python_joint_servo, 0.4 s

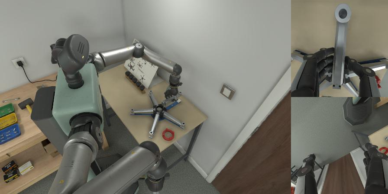R joints 16 122 -12 140 -69 23 53, 308 -413 326, 0 0 -100, 10 100 0, 126, tips 0 -75 145, 23 74 147, 0 74 147, -23 74 147. L joints 88 25 -111 65 -71 5 -116, 633 234 107, 0 5 -100, 38 -92 -5, 22, tips 0 19 144, 23 -20 146, 0 -20 146, -23 -21 146. Torso joints 879. Base. Camera 226 -628 1165, 15 65 -74, 97 -23 -1
right.servo_j([0.272, 2.129, -0.211, 2.449, -1.196, 0.407, 0.918])
right.gripper.move(0.126)
right.move_thumb(0.000, -0.075, 0.145)
right.move_index(0.023, 0.074, 0.147)
right.move_middle(0.000, 0.074, 0.147)
right.move_ring(-0.023, 0.074, 0.147)
left.servo_j([1.538, 0.438, -1.933, 1.135, -1.242, 0.084, -2.031])
left.gripper.move(0.022)
left.move_thumb(0.000, 0.019, 0.144)
left.move_index(0.023, -0.020, 0.146)
left.move_middle(0.000, -0.020, 0.146)
left.move_ring(-0.023, -0.021, 0.146)
torso.move(0.879)
base.move(0.000, 0.000, 0.000)

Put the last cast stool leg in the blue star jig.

right.servo_j([0.273, 2.128, -0.213, 2.448, -1.196, 0.408, 0.916])
left.servo_j([1.523, 0.420, -1.940, 1.102, -1.228, 0.081, -2.040])
left.gripper.move(0.007)
left.move_thumb(0.000, -0.009, 0.129)
left.move_index(0.023, -0.004, 0.140)
left.move_middle(0.000, -0.002, 0.139)
left.move_ring(-0.023, -0.004, 0.140)
